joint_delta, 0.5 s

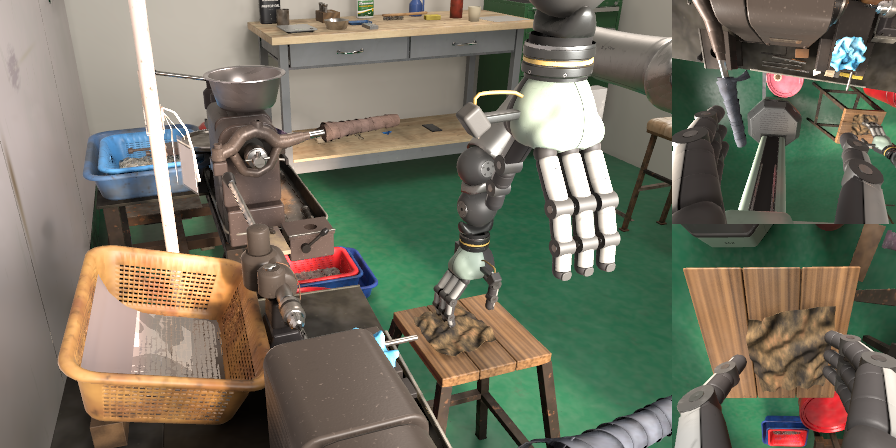R joints 57 98 -103 109 -45 -9 92, 247 -551 631, 0 0 -100, 100 7 0, 90, tips 0 -54 146, 23 54 147, 0 54 147, -23 54 147. L joints 150 -6 -128 89 -43 60 -79, 481 -64 1081, 0 0 -100, 0 -100 0, 126, tips 0 76 145, 23 -74 147, 0 -74 147, -23 -74 147. Torso joints 625. Camera 832 394 1342, -27 -86 -43, -95 31 -2

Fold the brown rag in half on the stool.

R495488495476513506492485t500507499i500489500m500489500r500489500
